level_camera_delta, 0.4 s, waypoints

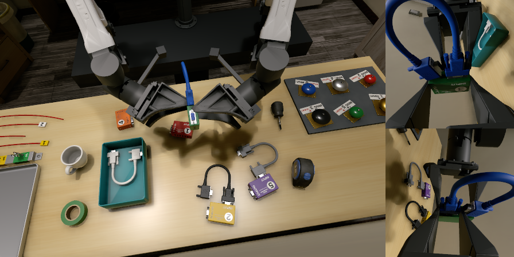R -39 426 304, 86 20 -48, 3 -94 -33, 33. L -14 422 279, -79 18 -59, -4 94 34, 64. Camera 609, -5 87 48, 100 6 0

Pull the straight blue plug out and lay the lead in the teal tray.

R501502501501500501490 L501503499501500500490
